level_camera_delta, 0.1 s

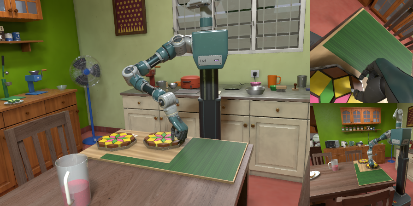R 84 503 1289, -28 95 15, 85 31 -42, 16, tips 15 25 125, 15 67 126, 6 44 72, -10 41 64, -22 39 58. Base. Camera 1302, -1 22 97, 100 6 0

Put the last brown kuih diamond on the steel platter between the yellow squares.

R500500500500500500503t500498500i500503500m500500502r500500502l500500501 B500500500
